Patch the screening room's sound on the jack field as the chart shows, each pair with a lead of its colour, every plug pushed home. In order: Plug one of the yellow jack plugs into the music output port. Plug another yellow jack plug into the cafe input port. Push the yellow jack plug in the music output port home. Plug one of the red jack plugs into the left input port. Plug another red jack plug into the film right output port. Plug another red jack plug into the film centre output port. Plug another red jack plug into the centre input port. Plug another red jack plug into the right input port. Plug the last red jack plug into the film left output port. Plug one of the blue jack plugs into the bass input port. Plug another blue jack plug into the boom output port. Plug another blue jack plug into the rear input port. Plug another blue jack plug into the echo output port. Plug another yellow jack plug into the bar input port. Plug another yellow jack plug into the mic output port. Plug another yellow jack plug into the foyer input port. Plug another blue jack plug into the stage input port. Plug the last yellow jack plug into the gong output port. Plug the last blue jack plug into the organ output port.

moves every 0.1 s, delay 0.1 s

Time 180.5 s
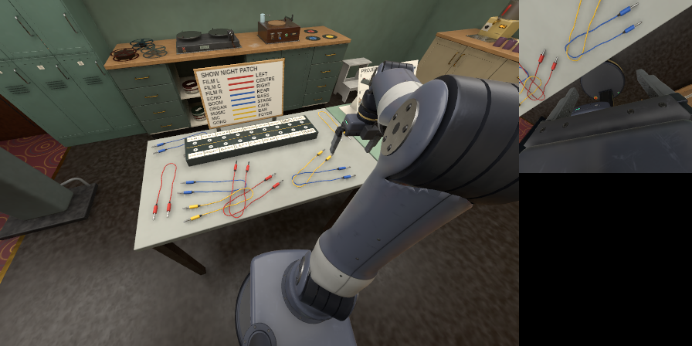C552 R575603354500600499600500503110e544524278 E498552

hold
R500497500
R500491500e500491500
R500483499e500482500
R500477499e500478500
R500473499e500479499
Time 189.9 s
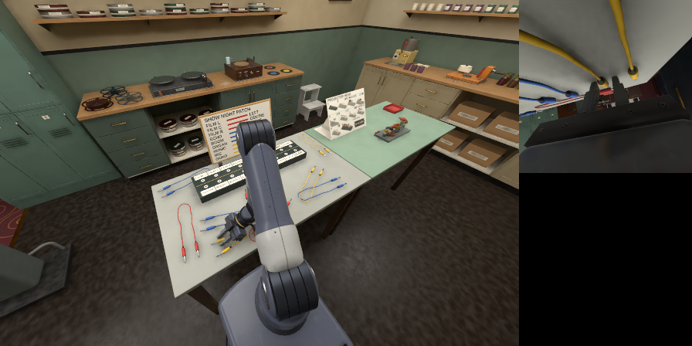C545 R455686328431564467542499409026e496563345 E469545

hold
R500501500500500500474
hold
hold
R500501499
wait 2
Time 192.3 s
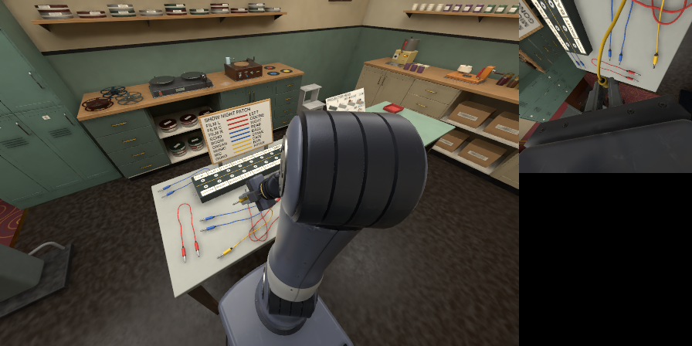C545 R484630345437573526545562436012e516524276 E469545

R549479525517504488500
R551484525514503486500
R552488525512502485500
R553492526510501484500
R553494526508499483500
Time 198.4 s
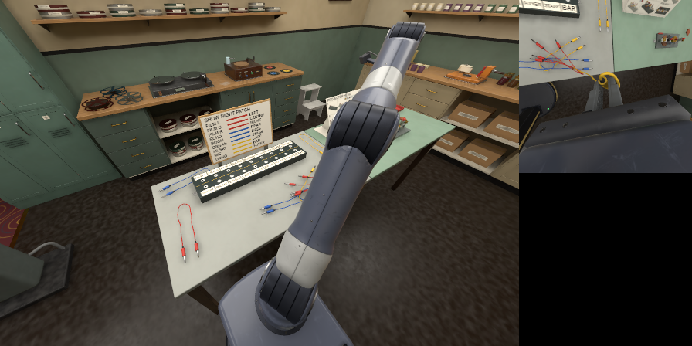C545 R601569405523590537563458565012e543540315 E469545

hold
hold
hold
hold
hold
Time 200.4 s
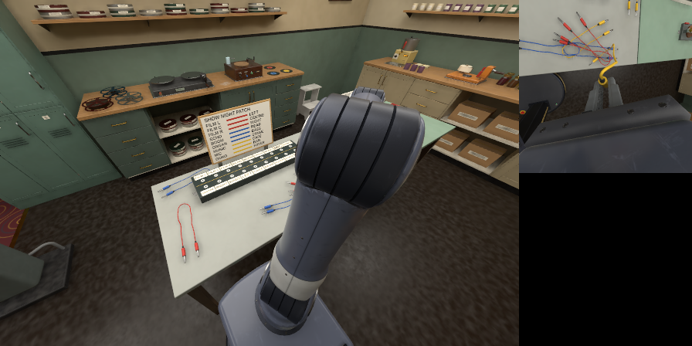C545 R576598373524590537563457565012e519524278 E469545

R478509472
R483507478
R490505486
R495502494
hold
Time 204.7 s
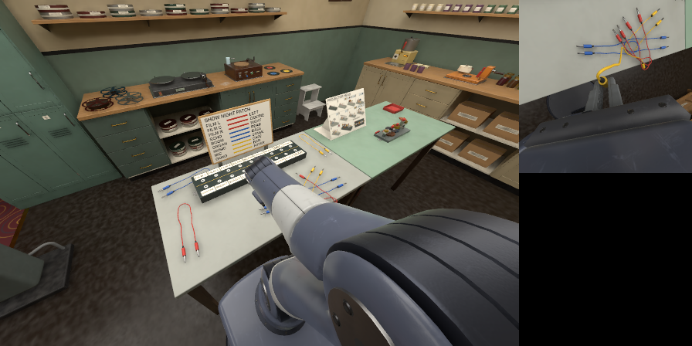C545 R518619345524588540580459543012e520527248 E469545

R541463522507513502500
R540464522507512501500
R540464523506511500500
R541464523506509500500
R541464523506507500500
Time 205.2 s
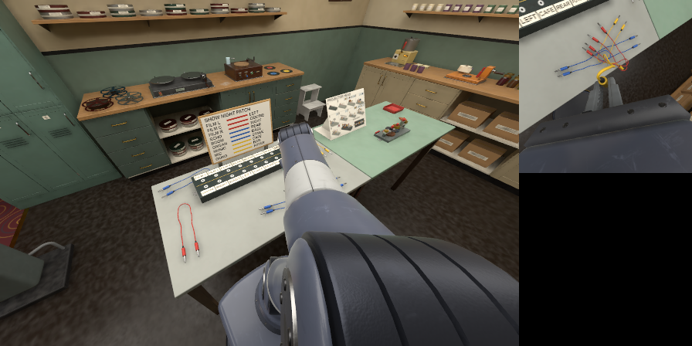C545 R540600357530584545589458519012e512527251 E469545

R540464522506506500500
R540464523505505499500
R540464523505504498500
R540464523506503498500
R540464522506502497500
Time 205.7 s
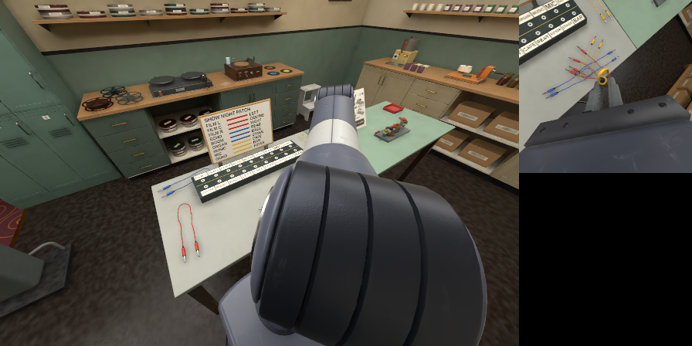C545 R562580369535579550590456506012e512525263 E469545

R540464522506502497500
R539464523506501497500
R539464522506500496500
R538465521506499495500
R535467519506499495500
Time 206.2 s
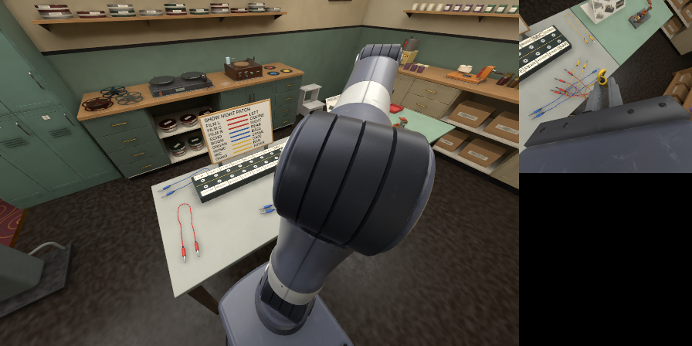C545 R584561382540572557587451500012e518524277 E469545

R526476515504499496500
R516484509503499497500
R507492504
hold
hold
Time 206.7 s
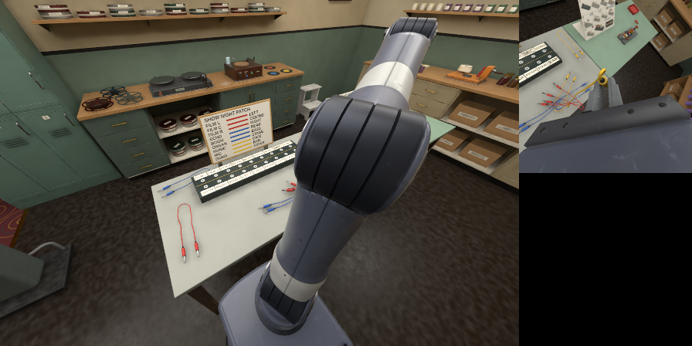C545 R594551387542566562585447499012e522525282 E469545

hold
hold
hold
R500499500
hold
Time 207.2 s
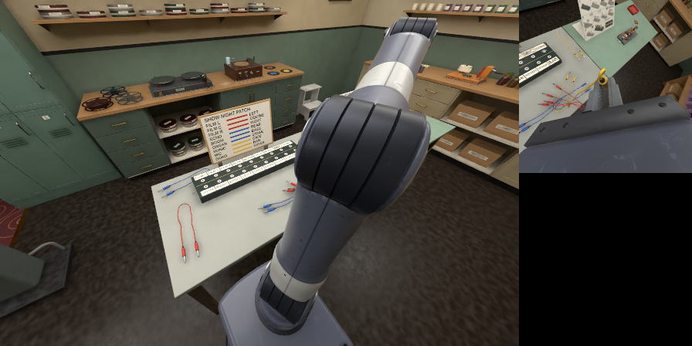C545 R594551387542566562585447499012e522525282 E469545

hold
hold
hold
hold
hold
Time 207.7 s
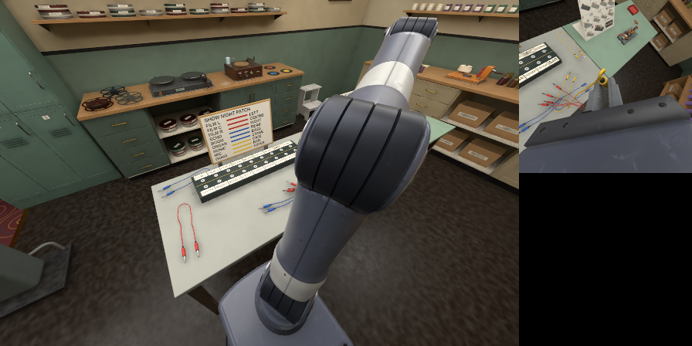C545 R594551388542566562585447499012e522525282 E469545

R493505497499500501500
R484511495498501502500
R471520491497501503500
R461527487495500505500
R457531485494500505500
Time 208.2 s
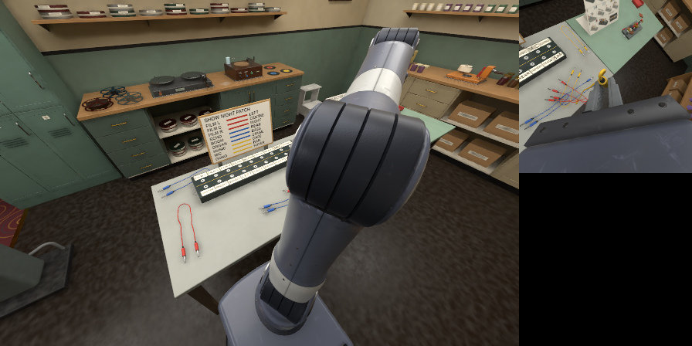C545 R583560384540571558587451500012e518524276 E469545

R454534485494499504500
R453535484494499504500
R453534484493498504500
R454534485493497503500
R454534485494496502500
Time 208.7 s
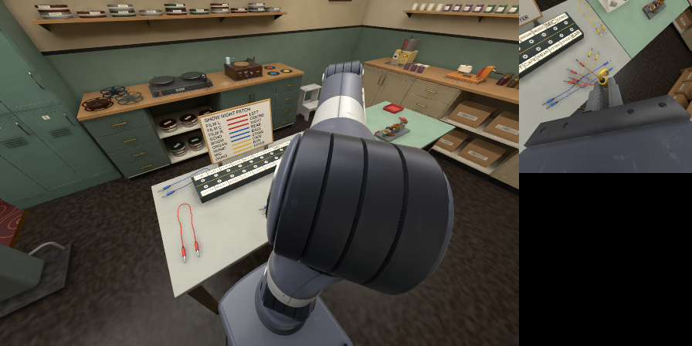C545 R558578375534579550590457508012e513524265 E469545

R454534484494495501500
R454533485493494500500
R454533485493493500500
R455533486493493500500
R454533485493492498500
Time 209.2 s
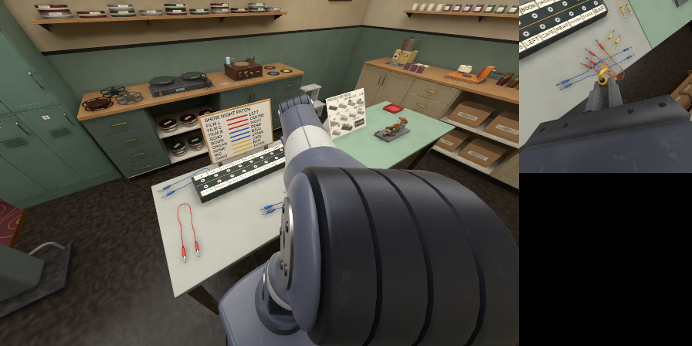C545 R533596367530585544588458523012e516525259 E469545

R454533485493491497500
R455533486494490497500
R455533486494489496500
R454533485493488495500
R454533485493487495500
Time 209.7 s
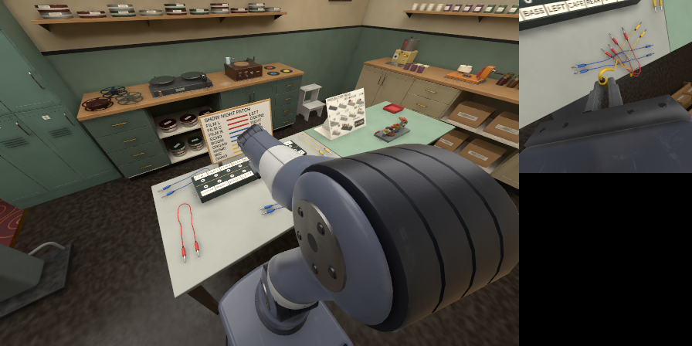C545 R508614358529587540577454544012e519524265 E469545

R454534486494487494500
R456532487495487493500
R457531487496487492500
R460529487497488493500
R469522490498491495500
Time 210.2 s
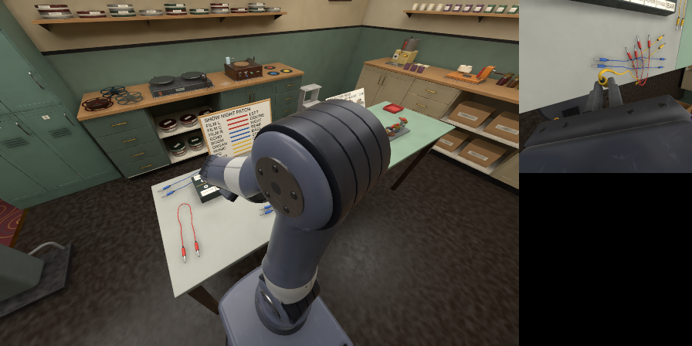C545 R486630351532586540559449563012e512524278 E469545

R480514494499494497500
R491507498
hold
R500500500500500500500
hold
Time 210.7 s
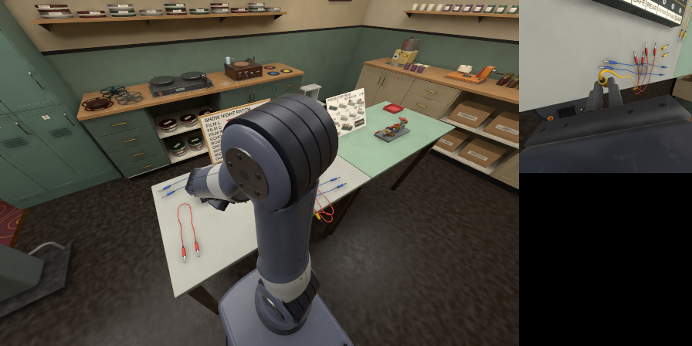C545 R479635349533585541552447567012e504526284 E469545

hold
hold
hold
hold
hold
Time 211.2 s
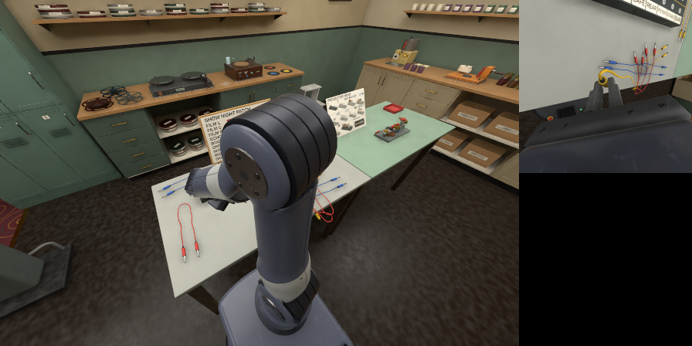C545 R479635349533585541552447567012e504526284 E469545

hold
R507494503500502501500
R515488506501504503500
R525479511502507506500
R533472515502510508500
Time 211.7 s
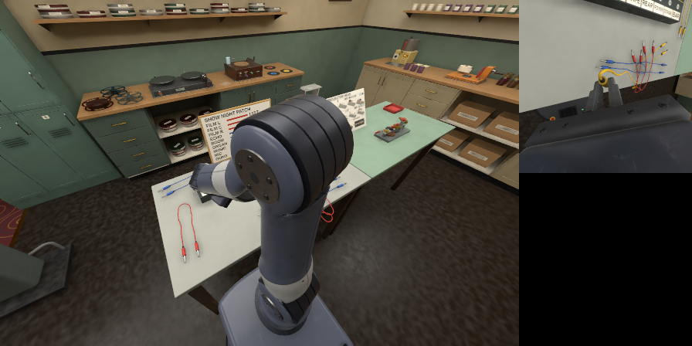C545 R485630352531586540558449563012e509525280 E469545

R538468517503511508500
R540466518504511508500
R542464519505511508500
R541465519506511506500
R541465519506510505500
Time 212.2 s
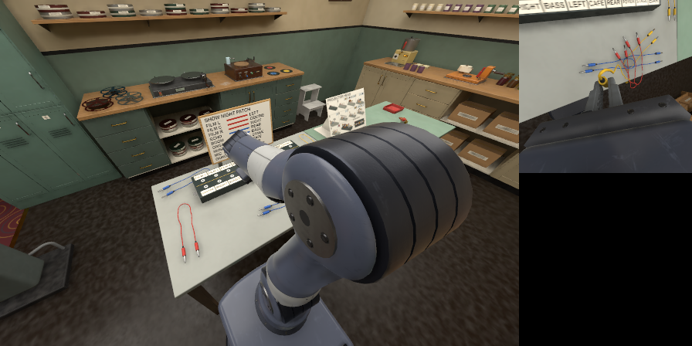C545 R506612362526588541577456546012e518524266 E469545

R542464519507510505500
R541464519507508504500
R542464520507507503500
R542464520507507502500
R542464520507506501500
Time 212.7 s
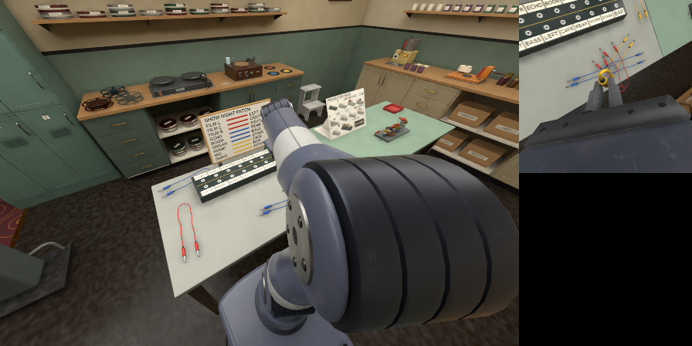C545 R528593372525584547587458528012e516525262 E469545

R542463520507505501500
R541464520507504500500
R541464520507503499500
R541465520507502498500
R542464519507501498500
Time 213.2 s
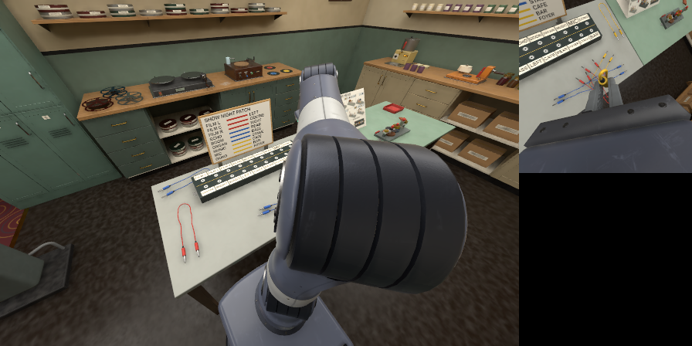C545 R551573383528578556588456517012e515524268 E469545

R542464519507501497500
R540464519507500496500
R537466518507500496500
R522477512505500497500
R504489505
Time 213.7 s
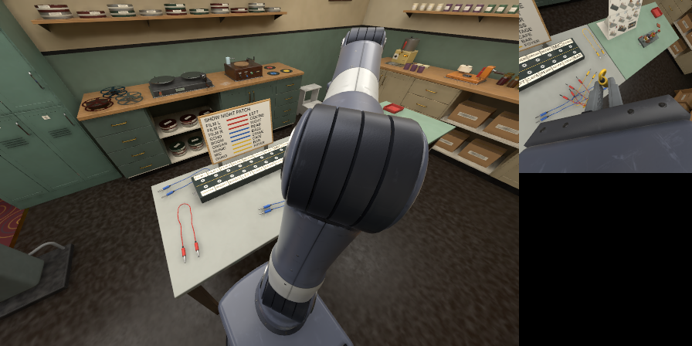C545 R570556393532570564586450512012e518524277 E469545

R480504496499500502500
R461517490497500504500
R452523486496500504500
R451525485495499504500
R449526485494498504500
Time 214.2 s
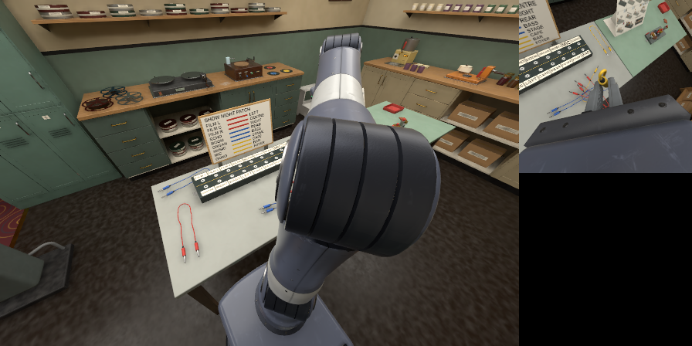C545 R551564388528574561588455514012e515524270 E469545

R450526485494498504500
R450525485494498503500
R451525485495497502500
R451527485495496501500
R453529486494496500500
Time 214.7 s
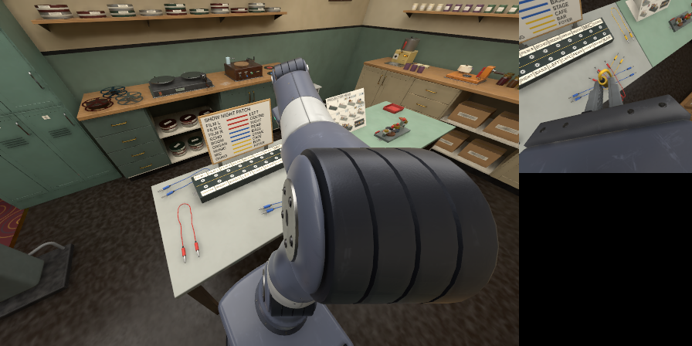C545 R527577380523580555589459521012e516524264 E469545

R455533487493497498500
R459536488492497498500
R461539488492497497500
R462540487493497495500
R463540488493497494500
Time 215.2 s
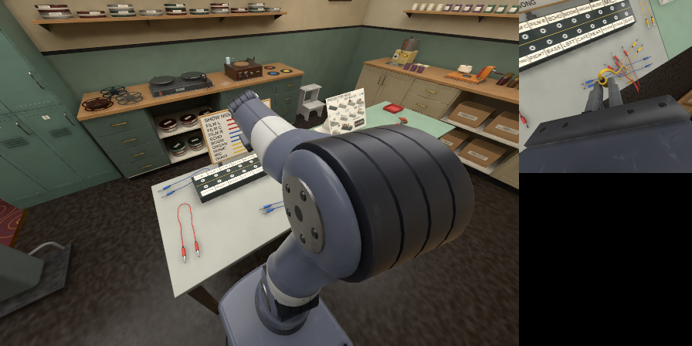C545 R501598372526586544584457533012e517524270 E469545

R463539488494497493500
R462540488495496492500
R462539488496496491500
R465537489497496491500
R467534490498496492500
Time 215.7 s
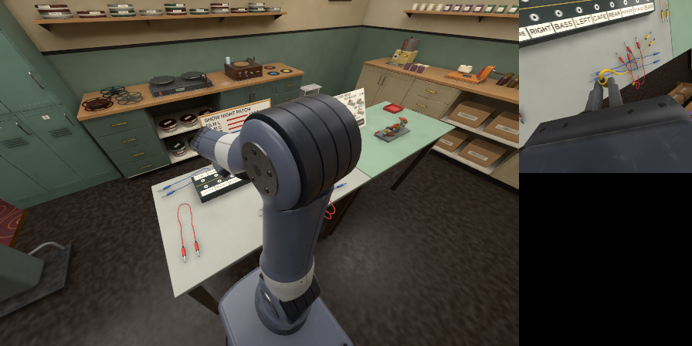C545 R481619365538584539574447542012e505526286 E469545

R475526492499497494500
R485515495500498496500
R494507498
hold
R501500500
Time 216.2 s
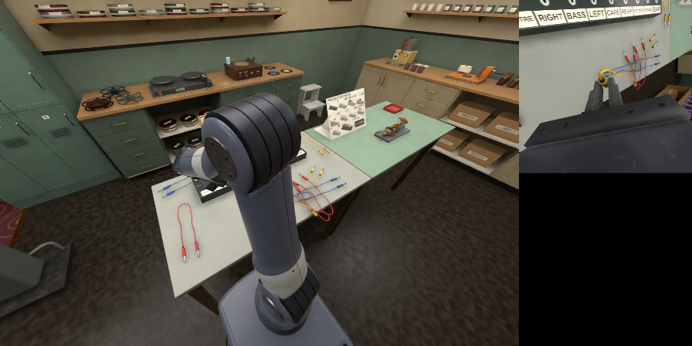C545 R473628363542581540569442544012e496528292 E469545

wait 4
R501499499
hold
hold
hold
R507495503500504502500
R514490506501508504500
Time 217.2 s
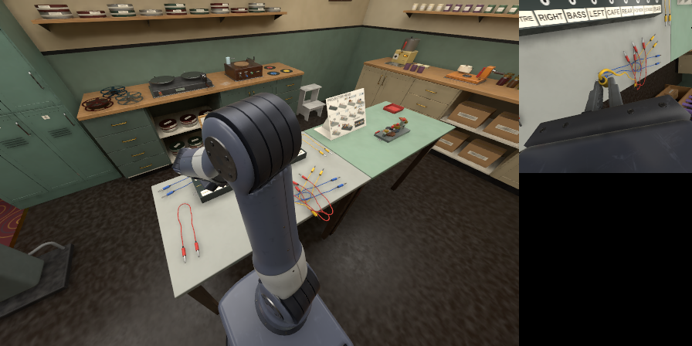C545 R474627363542582539570443543012e497528292 E469545

R524482509502515507500
R532475512503521510500
R538471515503524512500
R541470516503525513500
R540469516504525512500
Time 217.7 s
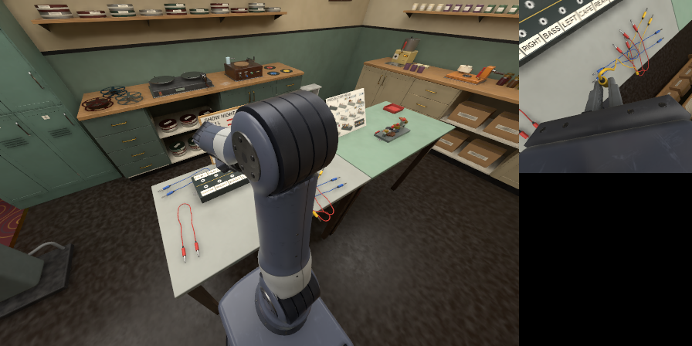C545 R491614370538588527590458509012e507526288 E469545

R539468516505525512500
R539469517505524512500
R540469518505523511500
R539469519506521510500
R539469520507520510500
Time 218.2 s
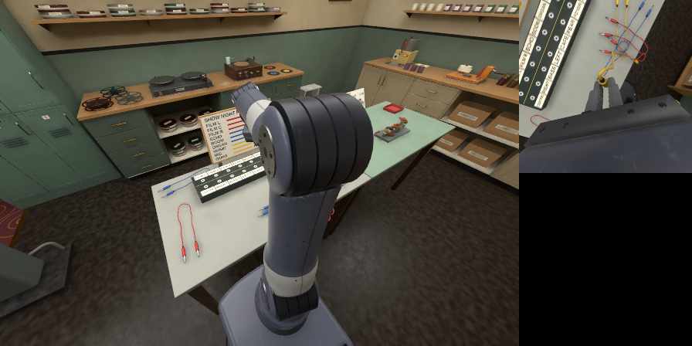C545 R512597380528594521591480465012e513525286 E469545

R538469521506518509500
R538469522506517508500
R538469522507516507500
R539469522508515507500
R538469523508514507500
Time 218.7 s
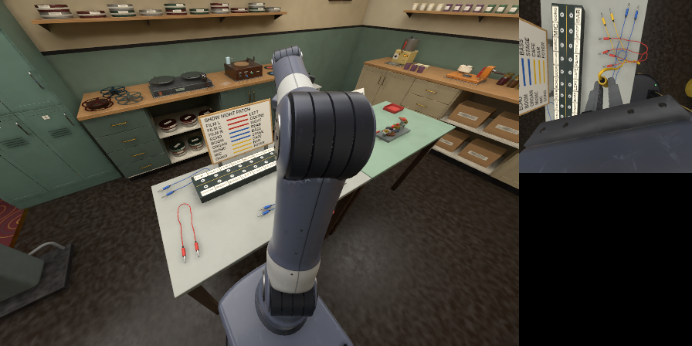C545 R533580392520595525577501436012e517526293 E469545

R539469523509513507500
R539468523509512506500
R538469522509510506500
R537470522509509505500
R534473520509508504500
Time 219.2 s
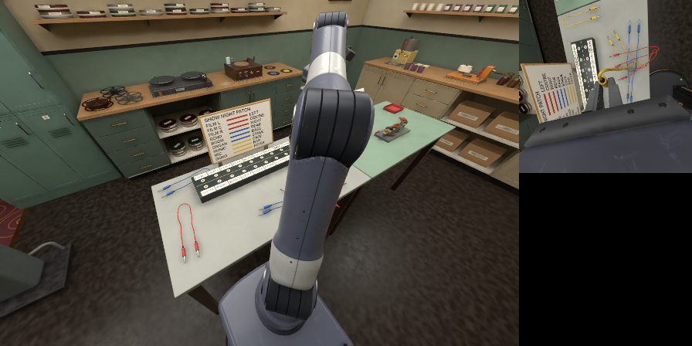C545 R552565404515592535561519423012e522529302 E469545

R525479515508506503500
R516486509505504502500
R507493504
R502497501501500500500
hold
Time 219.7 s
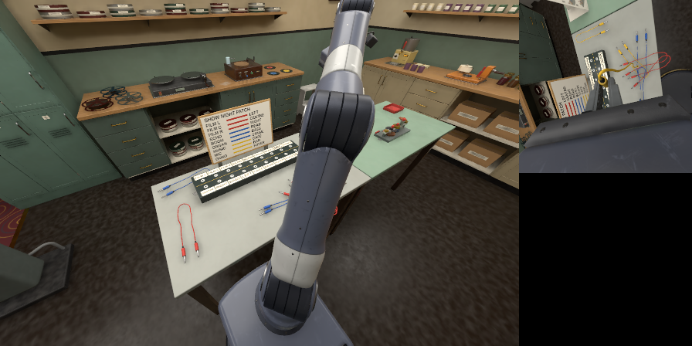C545 R562557410514589542554529421012e528533309 E469545

hold
hold
hold
R499500499
R498500499
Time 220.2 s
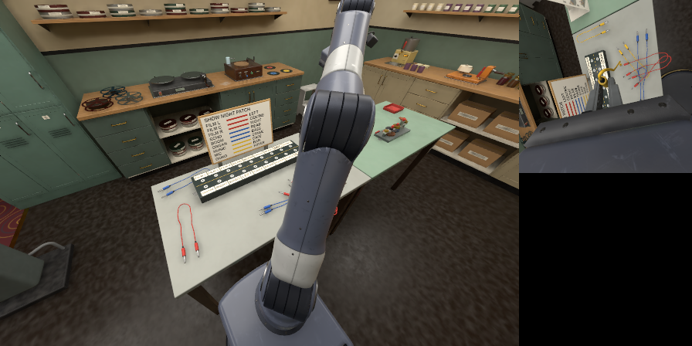C545 R562557410514589543554529421012e528533309 E469545

hold
hold
hold
hold
hold
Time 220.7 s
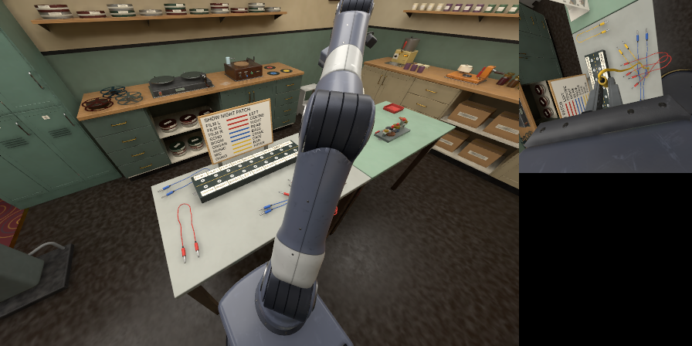C545 R561557410514589543554529421012e528532309 E469545

hold
hold
hold
hold
hold
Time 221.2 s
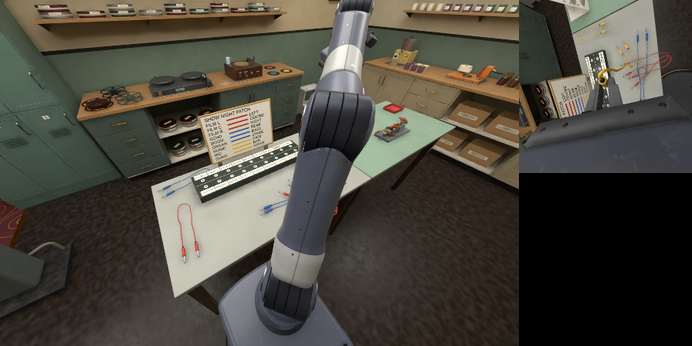C545 R561557410514589543554529421012e528532309 E469545

hold
hold
hold
hold
hold
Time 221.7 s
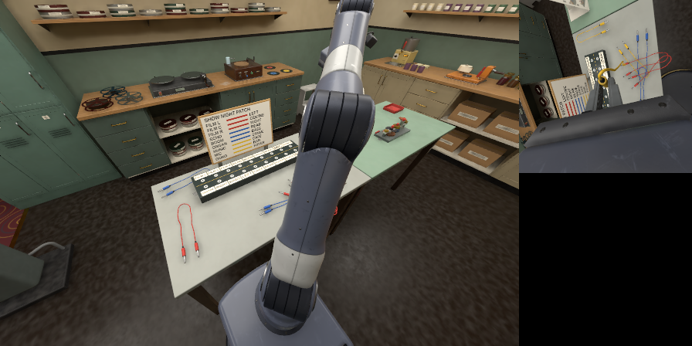C545 R561557410514589543554529421012e528532309 E469545

hold
hold
hold
hold
hold
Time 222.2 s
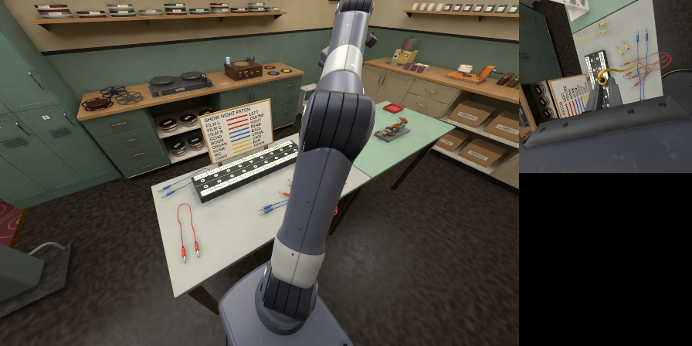C545 R561557410514589543554529421012e528532309 E469545

hold
hold
hold
hold
hold
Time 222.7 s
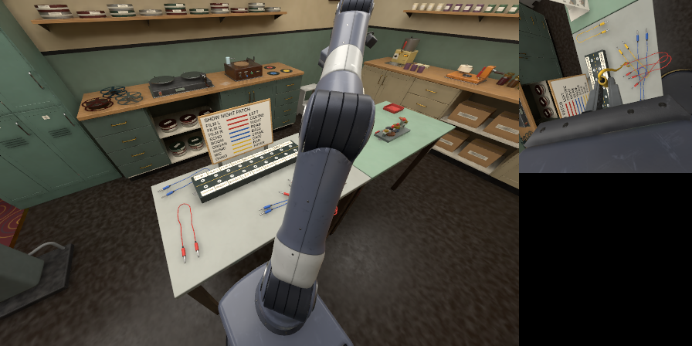C545 R561557410514589543554529421012e528532309 E469545

hold
hold
hold
hold
hold
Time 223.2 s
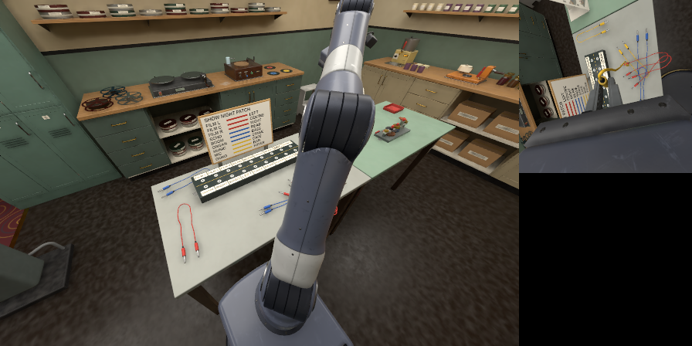C545 R561557410514589543554529421012e528532309 E469545

hold
hold
hold
hold
hold
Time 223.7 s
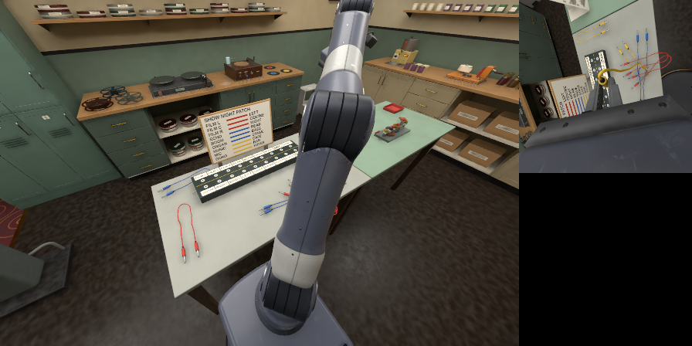C545 R561557410514589543554529421012e528532309 E469545

hold
hold
hold
hold
hold
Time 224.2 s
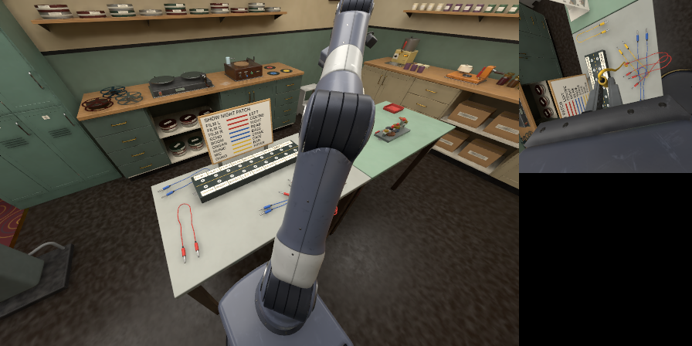C545 R561557410514589543554529421012e528532309 E469545

hold
hold
hold
hold
hold
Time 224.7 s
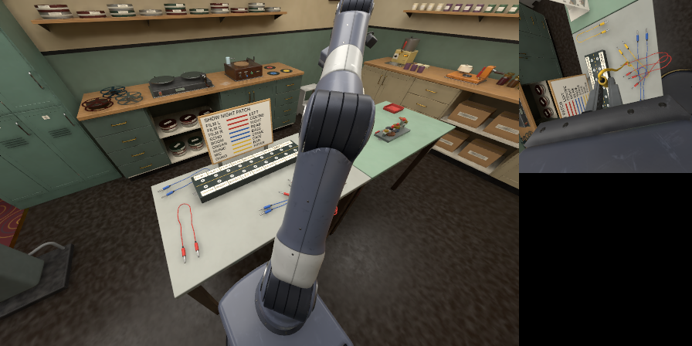C545 R561557410514589543554529421012e528532309 E469545

hold
hold
hold
hold
hold
